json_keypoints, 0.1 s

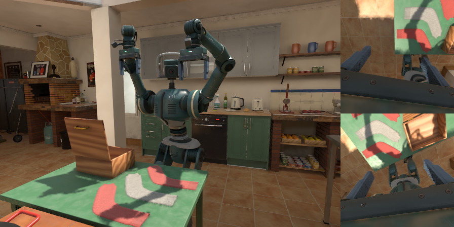R 418 -17 586, 0 0 -100, 0 -100 0, 110. L 411 358 544, 0 0 -100, 0 -100 0, 110. Base. Camera 1200 762 498, -83 -55 -13, -55 83 -1
{"right": {"points": [418.1, -17.3, 705.6, 418.0, 47.9, 585.8, 417.9, -82.1, 585.5]}, "left": {"points": [410.9, 358.3, 664.1, 410.8, 293.3, 544.0, 410.8, 423.3, 544.1]}, "base": [0.0, 0.0, 0.000]}

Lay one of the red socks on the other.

{"right": {"points": [415.6, -16.2, 706.6, 415.7, 48.9, 586.6, 415.7, -81.1, 586.5]}, "left": {"points": [408.7, 359.2, 664.6, 408.8, 294.2, 544.6, 408.7, 424.2, 544.6]}, "base": [23.3, -10.2, 0.016]}
